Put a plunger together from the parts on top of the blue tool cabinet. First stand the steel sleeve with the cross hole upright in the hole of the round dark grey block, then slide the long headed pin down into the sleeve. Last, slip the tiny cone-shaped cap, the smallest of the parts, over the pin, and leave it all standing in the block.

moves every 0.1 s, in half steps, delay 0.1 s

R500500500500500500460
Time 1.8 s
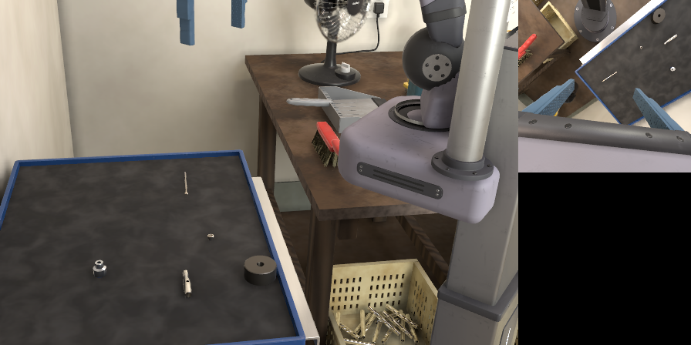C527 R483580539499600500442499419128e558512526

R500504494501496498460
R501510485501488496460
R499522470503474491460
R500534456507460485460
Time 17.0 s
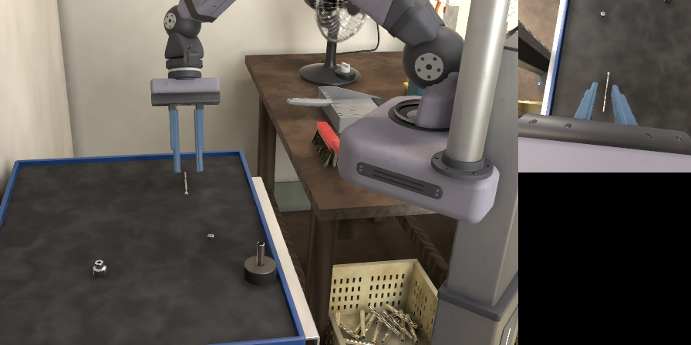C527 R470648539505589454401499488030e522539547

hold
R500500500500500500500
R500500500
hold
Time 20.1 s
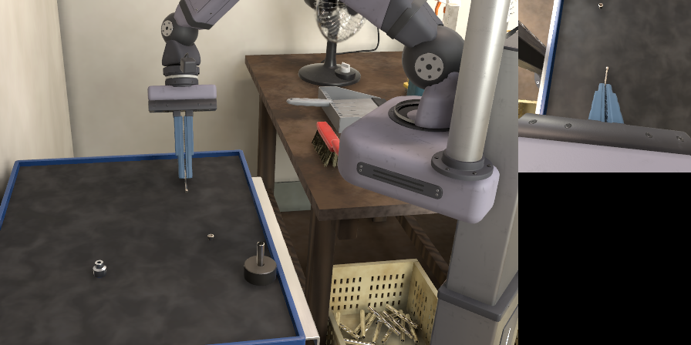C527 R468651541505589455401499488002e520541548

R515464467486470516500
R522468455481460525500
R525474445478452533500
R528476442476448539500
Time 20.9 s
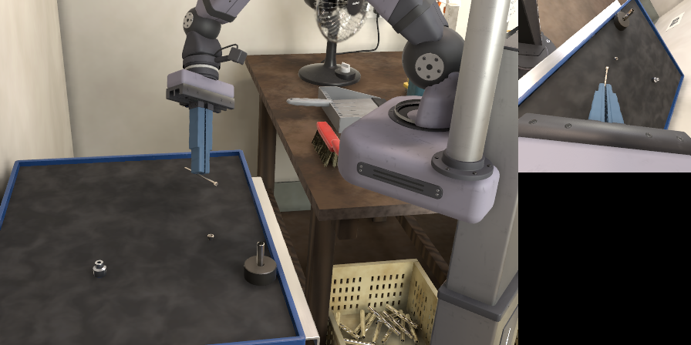C527 R477639522501578437431456443002e527531544

R527476439481454551500
R529476440483456551500
R529478440484458554500
R529478440486458554500
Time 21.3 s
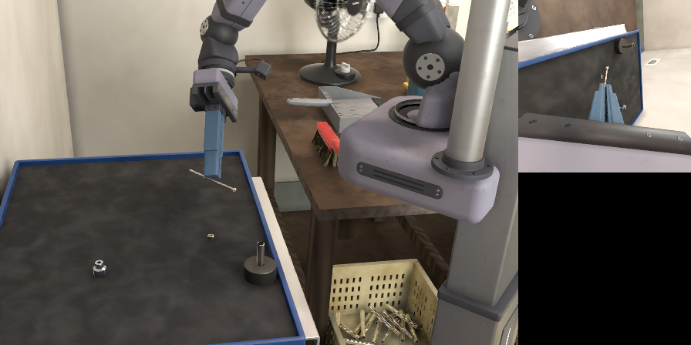C527 R484633507498567426482427434002e530528541

R529478440486458554500
R529478440487460557500
R528478442488462559500
R527478444490464560500
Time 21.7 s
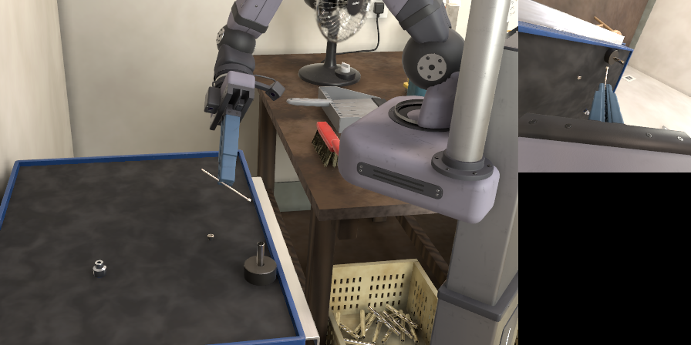C527 R490629493495558419533424444002e533524538

R530478443492464561500
R529478444494466561500
R527480446494466561500
R527482446494466561500
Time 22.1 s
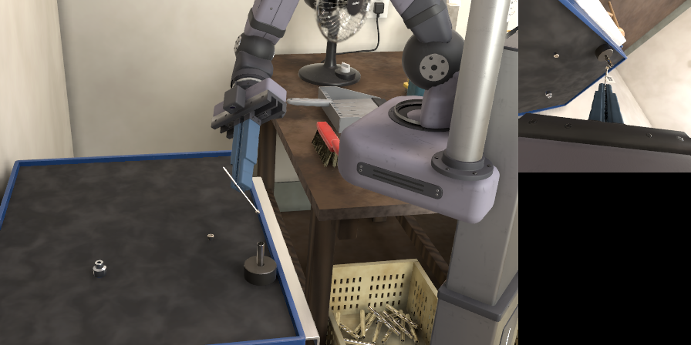C527 R495624482493552415572444460002e537521533

R525486449497468558500
R524492455497472552500
R520502467497478541500
R511512479499486529500
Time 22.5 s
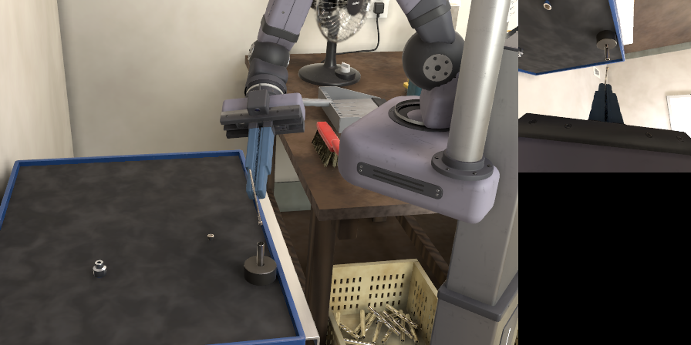C527 R501621471492546412597482482002e539520528

R506516489499492515500
R503516497
hold
hold
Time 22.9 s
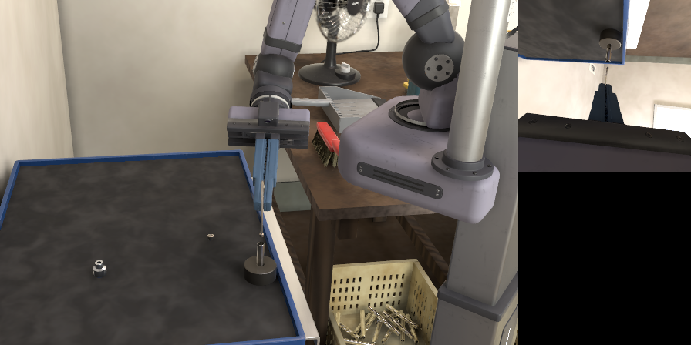C527 R503624466493544410600500492002e535522527

R500500500
hold
hold
R499502502
R499506502
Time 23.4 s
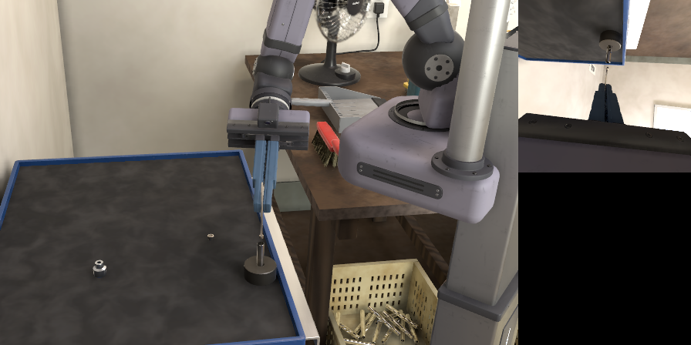C527 R503624466493544410600499492002e535522527

R499506502
R499506502
R500506500
R500508500
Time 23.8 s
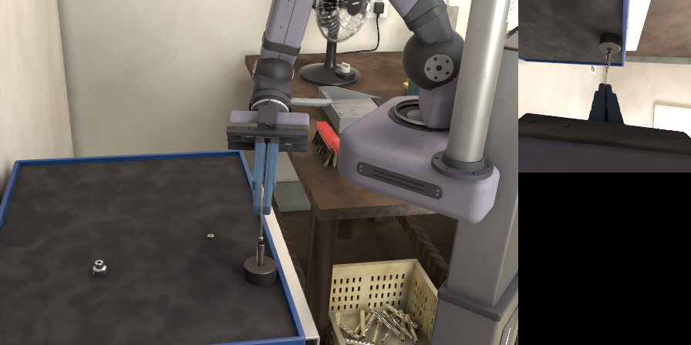C527 R503626467493544410600499492002e534523528

R500508500
R500506500
R500506500
R500506500
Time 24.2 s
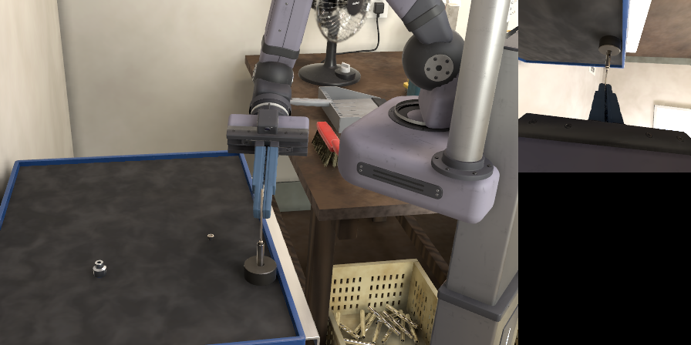C527 R503627467493544410600499492002e532524528

R498508499
R500510500
R500512500
R500512500
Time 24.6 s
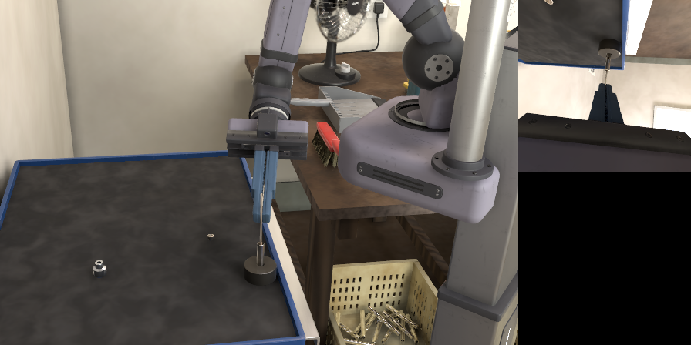C527 R503629467493544410600500492002e530525528

R500510500
R500510500
R500512500
R500512500
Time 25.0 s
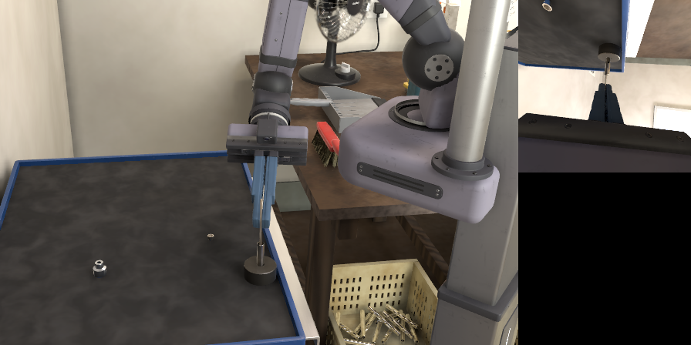C527 R503632467493544410600500492002e528527528

R500510500
R498510499
R498512499
R500510500
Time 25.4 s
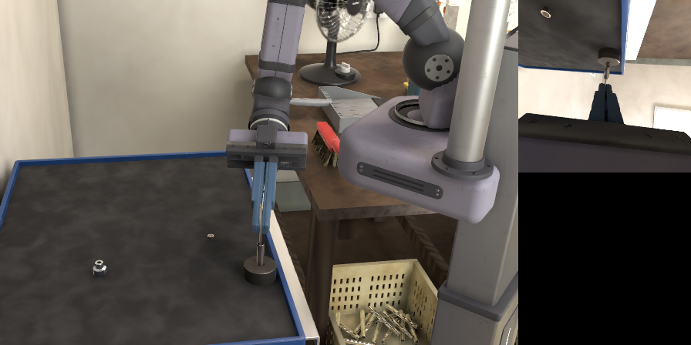C527 R503634467493544410600500492002e526529528

R500506500
R500506500502500501500
hold
R500504500
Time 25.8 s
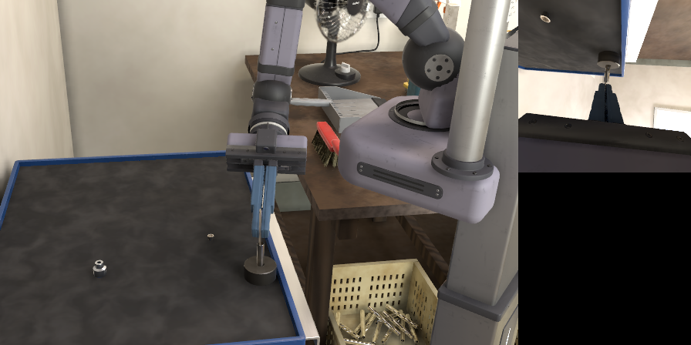C527 R503636467493544411600500492002e525530528

hold
R500500500
R498502499
hold
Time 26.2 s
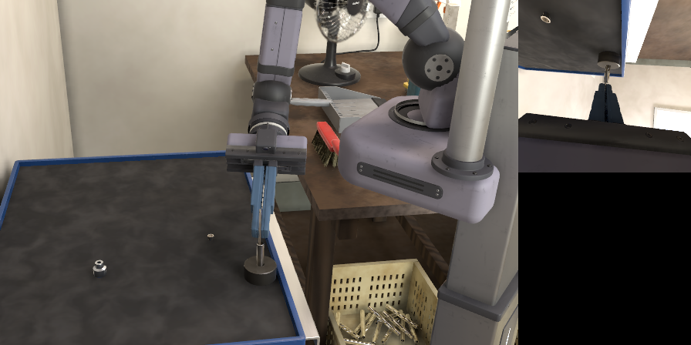C527 R503636467493544411600500492002e525530528

hold
hold
hold
R500502500501500498528
hold
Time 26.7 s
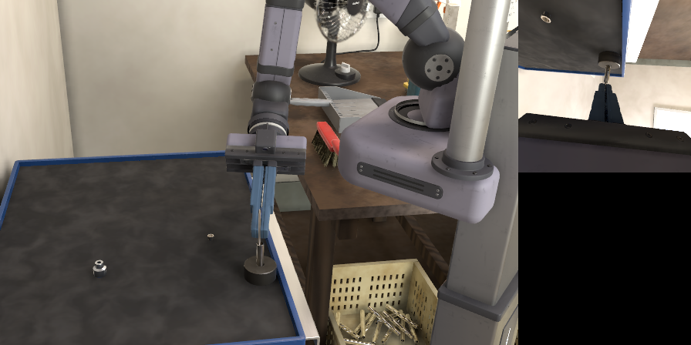C527 R503636466493544411600500492002e524530528

hold
hold
R499500502
R501498511503500499500
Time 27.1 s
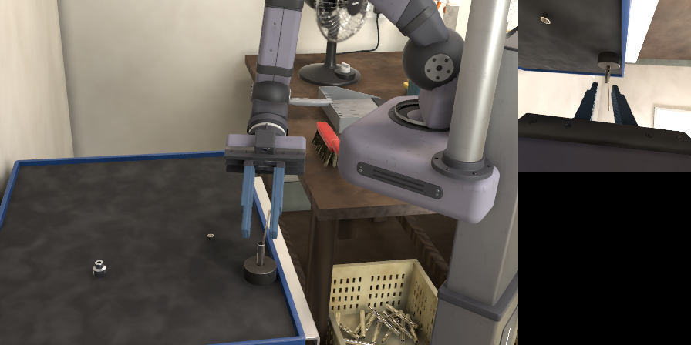C527 R503636466493544411600499492030e524530528

R502494520508500496500
R502492530515500494500
R504492539522498492500
R501498542529498484500
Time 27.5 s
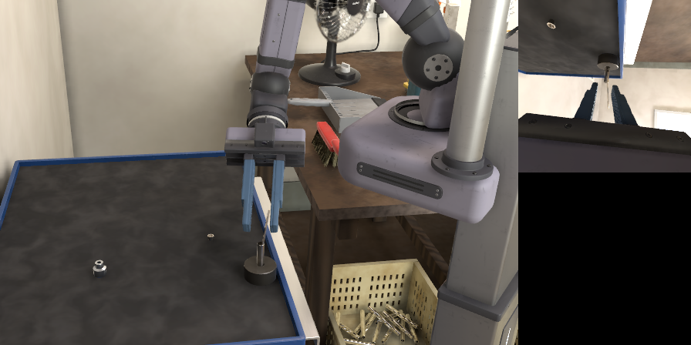C527 R503635471494550413600497491030e529527529

R493506540536502474500
R487514532542510468500
R482518523545516467500
R476520521546524469500
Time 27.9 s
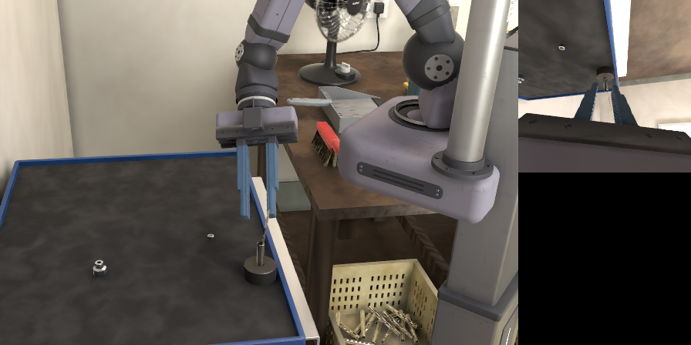C527 R502636479503571429597482486030e538520526

R471520522547532474500
R472518520547540480500
R470516520544544487500
R468514519540548494500
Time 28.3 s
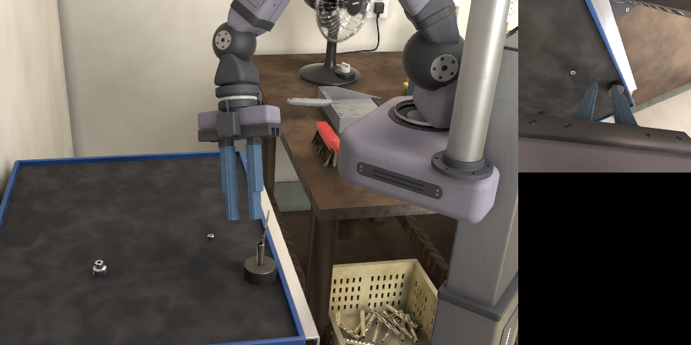C527 R496640484507590456586473457030e541518520

R468512519534552499500
R468512519528556505500
R469512517523558508500
R470514513518556510500
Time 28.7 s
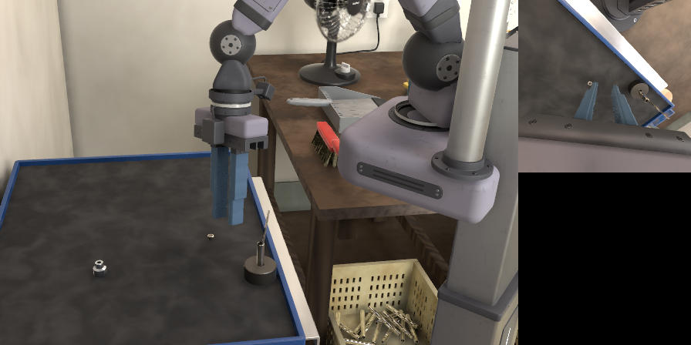C527 R490643487498597478566485426030e543518515

R471516511513552513500
R478520508504542512500
R486522504501528509500
R493520502501516504500
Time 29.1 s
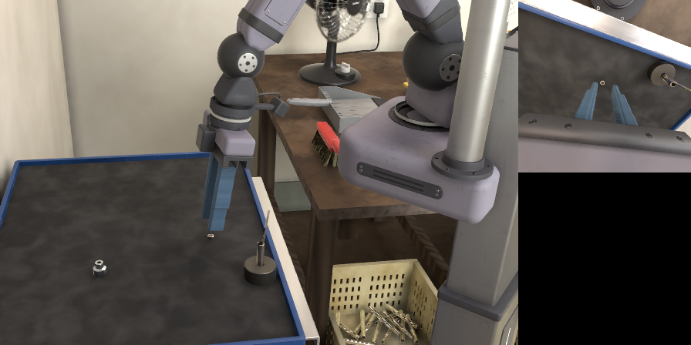C527 R483646490483598493529498404030e542519511

R498518499
R500510500
hold
hold
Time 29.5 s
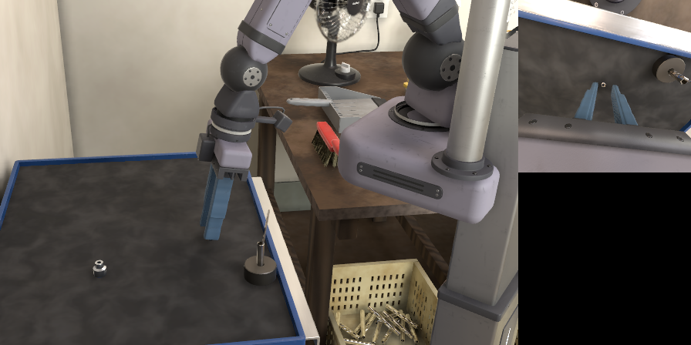C527 R483650490481598495522499402030e540520510

R499500502
R499504502
R499506504
R499506504500502500500
R499506502
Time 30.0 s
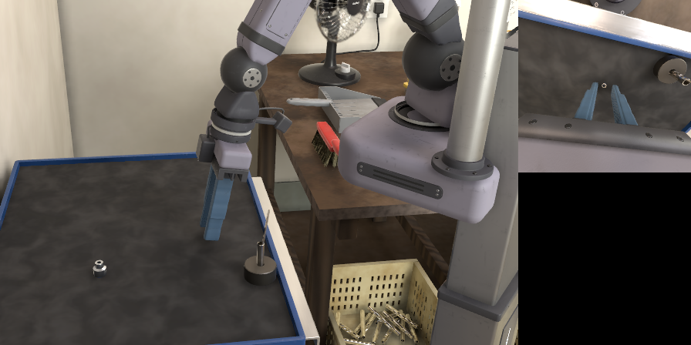C527 R482651491481598495522499402030e539521510

R500508500
R500508500
R500508500
R500508500
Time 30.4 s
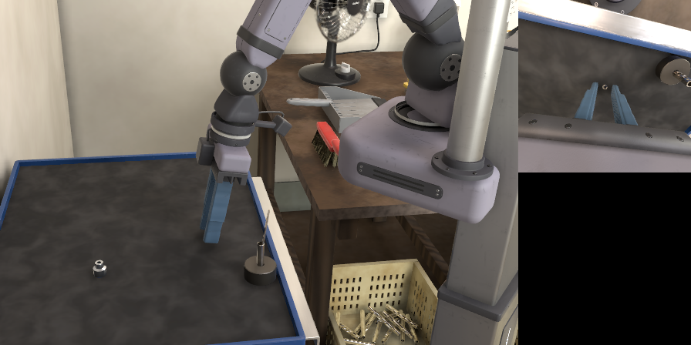C527 R482652491481598495521499402030e538521510

R500508500
R498508499
R500508500
R500500500
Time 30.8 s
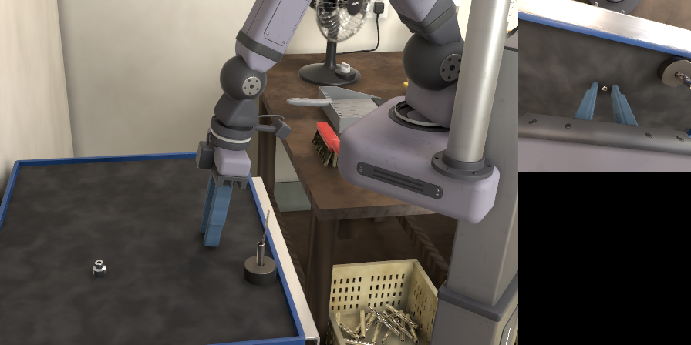C527 R482654491481598495521499402030e537522509

hold
hold
hold
hold
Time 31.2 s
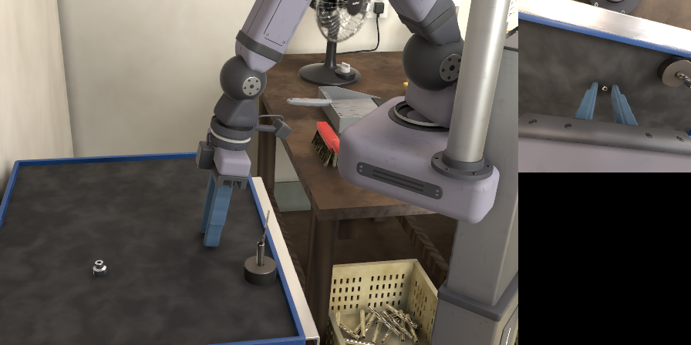C527 R482654491481598495521499402030e537522509

hold
R498498499
R498496499
hold
hold
